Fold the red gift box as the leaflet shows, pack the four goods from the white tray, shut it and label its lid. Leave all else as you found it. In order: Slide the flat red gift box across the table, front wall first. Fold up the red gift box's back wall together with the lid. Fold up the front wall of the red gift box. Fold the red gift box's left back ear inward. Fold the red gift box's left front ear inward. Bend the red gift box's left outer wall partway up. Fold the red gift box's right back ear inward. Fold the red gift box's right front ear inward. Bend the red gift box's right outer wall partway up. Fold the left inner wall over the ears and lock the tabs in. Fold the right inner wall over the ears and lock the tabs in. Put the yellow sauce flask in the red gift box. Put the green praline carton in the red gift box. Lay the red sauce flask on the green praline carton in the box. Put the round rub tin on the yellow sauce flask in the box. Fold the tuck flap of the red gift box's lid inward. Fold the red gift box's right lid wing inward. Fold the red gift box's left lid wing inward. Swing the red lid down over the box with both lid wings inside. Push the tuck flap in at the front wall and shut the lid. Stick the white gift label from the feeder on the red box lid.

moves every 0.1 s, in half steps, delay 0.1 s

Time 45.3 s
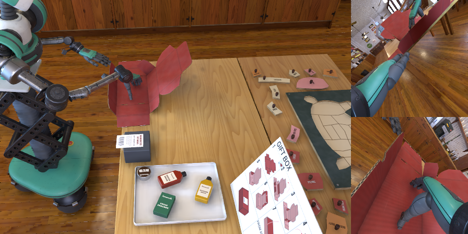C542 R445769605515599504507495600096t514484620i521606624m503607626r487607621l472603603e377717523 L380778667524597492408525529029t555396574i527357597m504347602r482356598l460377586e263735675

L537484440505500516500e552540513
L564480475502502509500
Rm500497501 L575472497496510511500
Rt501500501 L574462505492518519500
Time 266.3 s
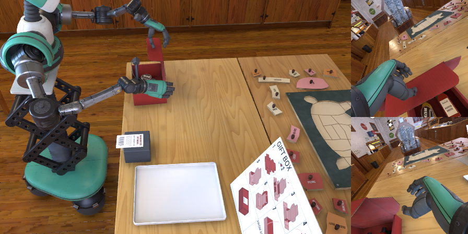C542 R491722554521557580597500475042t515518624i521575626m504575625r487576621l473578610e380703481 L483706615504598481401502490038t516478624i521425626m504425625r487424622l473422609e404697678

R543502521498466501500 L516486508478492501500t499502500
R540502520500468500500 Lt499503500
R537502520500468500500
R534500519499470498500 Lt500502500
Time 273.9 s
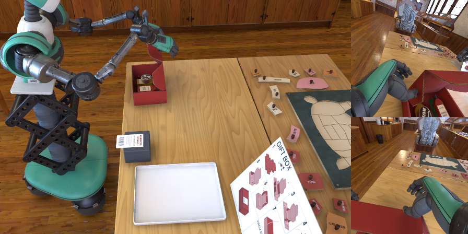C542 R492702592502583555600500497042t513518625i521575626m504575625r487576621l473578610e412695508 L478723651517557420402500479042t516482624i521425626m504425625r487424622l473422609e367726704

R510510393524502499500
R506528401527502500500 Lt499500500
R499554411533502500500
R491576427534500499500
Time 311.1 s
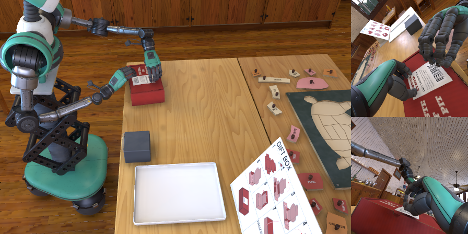C542 R444742604561533572538408510022t516529624i521565625m504565625r487566621l472567610e334752527 L471749608504600500473501596040t514481625i521425626m503427625r488427621l473425609e398714678

Lt499496499i500505499
Lt499496499
R496492485497502500500t499493500i500507500m500507500r500507500l500507500 L504514505t500496499i500505499
R484476462492506499500t499487500i500512500m500513500r500511500l500513500 L505514504501504502500i500504499
R479464441486508498500t500483500i500516500m500516500r500512500l501514500 L507512502501506502500m501501500
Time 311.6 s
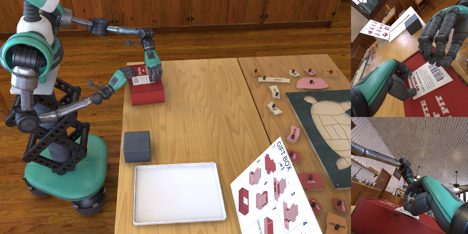C542 R444741602562534571538408511029t515525624i521569625m504569625r487570621l472572610e332750523 L471749608504600500474501596036t515479624i521428625m504427625r488427621l473425609e398714678

R481466432483510498500t500483500i500517500m500517500r500514501l501516499 L510512503
R490472430484510499500t500482500i500517500m500517500r500517500l501514498 L510512503502504499500i500499501
R494476432486510498500t500487500i500513500m500513500r500516500l500510497 L510512503502506499500i500497501
R498478437486510498500l500506497 L510510503500506500500
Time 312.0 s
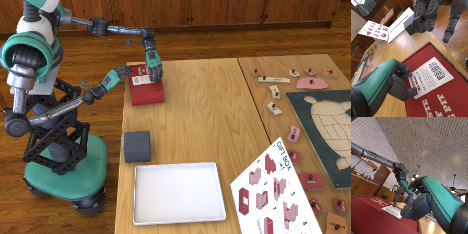C542 R440734587567541562538409519074t515503624i521592625m504592625r487590622l473592608e327742509 L472749608504600501477500597033t516478624i521431625m505429625r488427621l473425609e399713676

R499482441486508498500t500497500l499504498 L512510503500504500500t498499500i500496501
R501484444489508498500 L512510503501504502500i500495501m499499501
R501486444489508498500 L510510503501504502500t498501501
R501490457492506499500 L508510504500504500500i499495501
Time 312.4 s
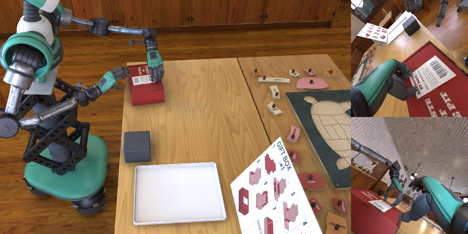C542 R439731576571545555538411524083t515498624i521596625m504596625r487596622l473593608e324737502 L474749608503600500480500598032t515476624i521430625m504428625r488427621l473425609e400712674

L507510502502502499500t498502501i499495501m500499500
R503500498 Lt497503500
hold
Lt497503500
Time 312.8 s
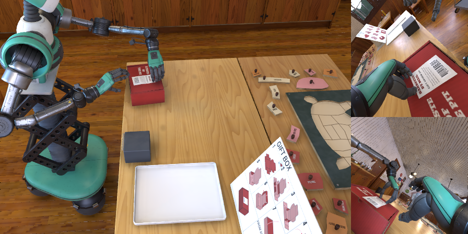C542 R439729570572546551538411527083t515498624i521596625m504596625r487596622l473593608e322733499 L475749608503600500482500598034t516477625i521428625m504428626r488427621l473425609e401711673

L503502500500500500500
hold
Lt499502500i500497500
Lt500501500
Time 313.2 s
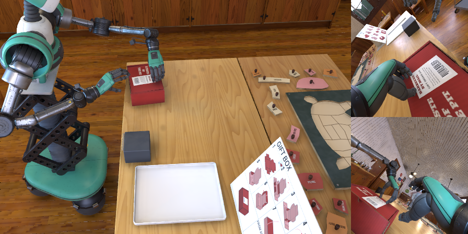C542 R439730570572547551538411527083t515498624i521596625m504596625r487596622l473593608e322733499 L475749608503600500482501598037t513479625i521427626m504427626r488427621l473425609e401711673

Lt501500500
hold
R498498501 L499508506i500502500
R497498502498500501500 L498512507t501500500
L498512507t502501500i500503500
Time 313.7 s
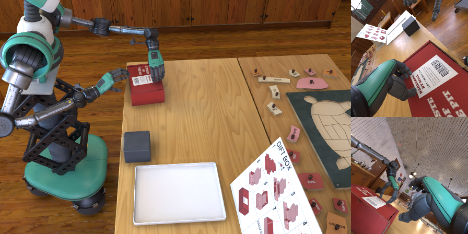C542 R439729570572547551538412527083t515498624i521596625m504596625r487596622l473593608e322733499 L475749608504600500482500598037t514478624i521425626m504427626r488427621l473425609e401711673

L499512506501500502500t502501500
Li501505500
Lt503501500i501505499
L496508505i500506499
R500500500 L494498505i500506499
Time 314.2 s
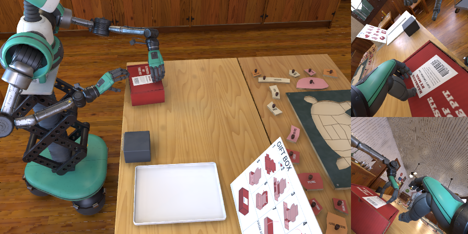C542 R439729571572547551539412527083t515498624i521596625m504596625r487596622l473593608e322733498 L475749608504600500482501598037t514479624i521425626m504427626r488427621l473425609e401712674

L482488503503496500500i500507499
L453484500502488499500
L433492500500482500500t499500500i500499500
L452512499
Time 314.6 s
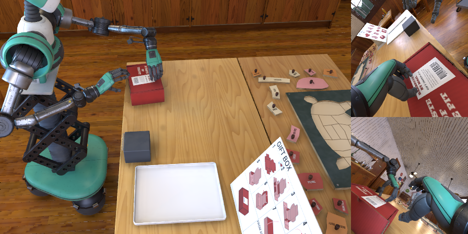C542 R439730571572547551539412527083t515498624i521596625m504596625r487596622l473593608e322733498 L468747609504600501477500597035t516479624i521431625m504427625r488427621l473425609e396715681

L483522500i500497501
L499518498
L500502500
L494490499
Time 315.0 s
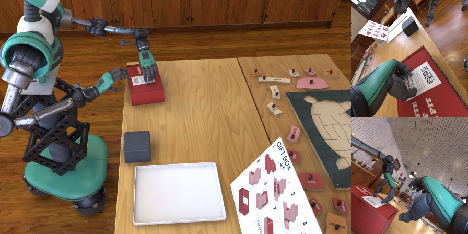C542 R438729571572547551539412527083t515498624i521596625m504596625r487596622l473593608e322733498 L464749609504600501474500596035t515479624i521430625m504428625r488427621l473425609e395716683

L486480498
L468482494
L457498492500498500500
L471516494
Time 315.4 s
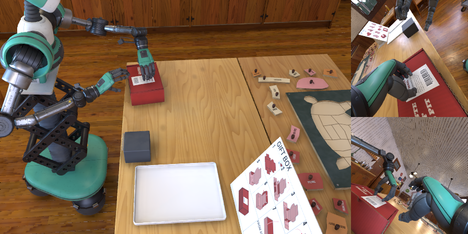C542 R439730571572547551539412527083t515498624i521596625m504596625r487596622l473593608e322733498 L461747608503600501474500596036t515479624i521428626m504427625r488427621l473425609e394716684

L489524498500500500500
L500516500
L500502500
L494488499
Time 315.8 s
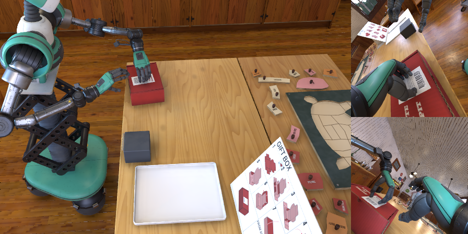C542 R438729571572547551539412527083t515498624i521596625m504596625r487596622l473593608e322733498 L457749607504600501473500596036t515479624i521428625m504427625r488427621l473425609e392718686

L483478498
L465482494
L457500492e487502520
L472518496
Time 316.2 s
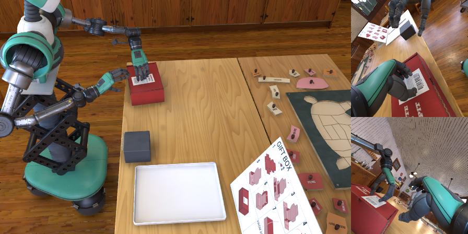C542 R439730571572547551539412527083t515498624i521596625m504596625r487596622l473593608e322733498 L453747606504600501473500596037t515479624i521428626m504427625r488427621l473425609e391718687

L492522499
L500516500
L501494504500498500500
L498456517502488499500
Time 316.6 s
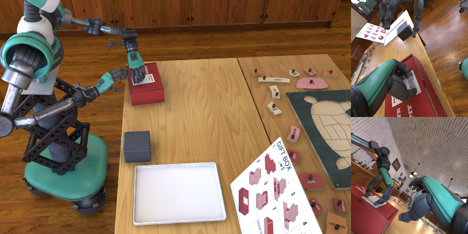C542 R439729571572547551539412527083t515498624i521596625m504596625r487596622l473593608e322733498 L450750606504600501473500596036t515479624i521428626m504427625r488427621l473425609e389719689

L495424536504478495500
L490428567504474495500
L487452592504474495500
L485470604502476496500
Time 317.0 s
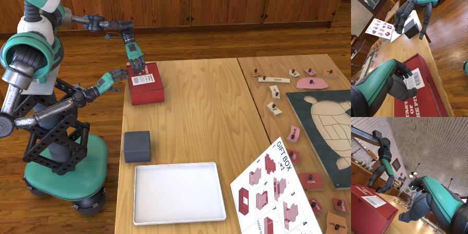C542 R439730570572547551539412527083t515498624i521596625m504596625r487596622l473593608e322733498 L448737616506600504459499591037t515479624i521428626m504427625r488427621l473425609e384714699

L485478601502478496500
L487482600504478495500
L486482598505478496500
L484482599503478498500
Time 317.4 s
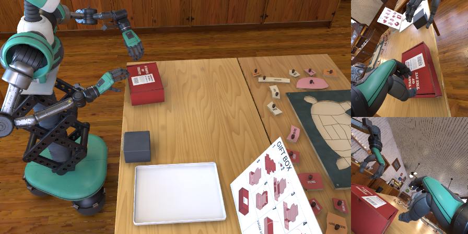C542 R439730571572547551539412527083t515498624i521596625m504596625r487596622l473593608e322733498 L445732638510599507444500583037t515479624i521428626m504427625r488427621l473425609e371710713

L487484587502480496500
L494490552502488499500
hold
hold
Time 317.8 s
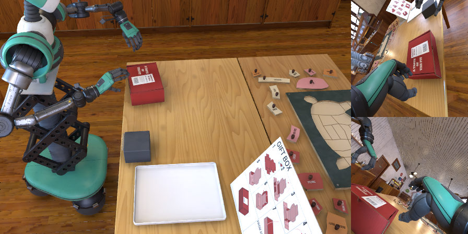C542 R438729571572547551539412527083t515498624i521596625m504596625r487596622l473593608e322733498 L443729652510599509435500576037t515479624i521428626m504427625r488427621l473425609e363706718

L500500497502500499500
hold
L498500501
hold
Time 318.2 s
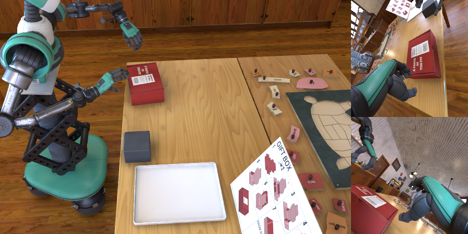C542 R439730571572547551539412527083t515498624i521596625m504596625r487596622l473593608e322733498 L443729652511599509435500576037t515479624i521428626m504427625r488427621l473425609e363706718

hold
hold
hold
hold
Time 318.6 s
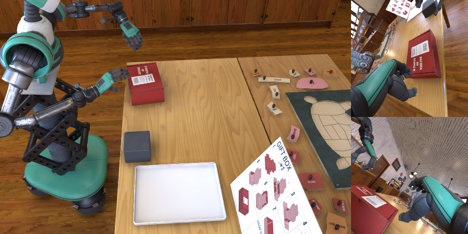C542 R439730571572547551539412527083t515498624i521596625m504596625r487596622l473593608e322733498 L443730652511599510435500576037t515479624i521428626m504427625r488427621l473425609e363706718

hold
hold
hold
hold
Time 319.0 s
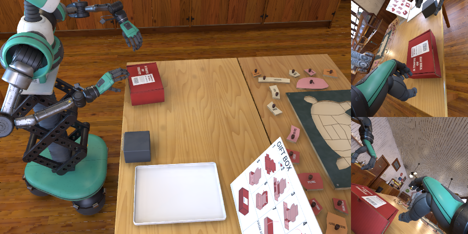C542 R439730571572547551539412527083t515498624i521596625m504596625r487596622l473593608e322733498 L443730652511599510435500576037t515479624i521428626m504427625r488427621l473425609e363706718

done
